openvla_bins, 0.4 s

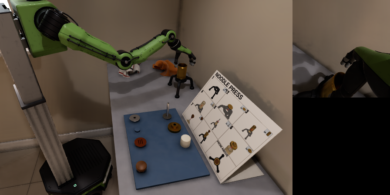R 232 -207 1189, 8 82 57, 97 -20 16, 82, tips 18 -2 124, 21 96 126, 4 95 125, -13 96 121. Base. Camera 701, 0 -81 -58

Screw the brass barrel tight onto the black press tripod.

121 139 126 99 101 115 221 126 127 128 128 128 128 128 128 128 128 128 128 128 128 128
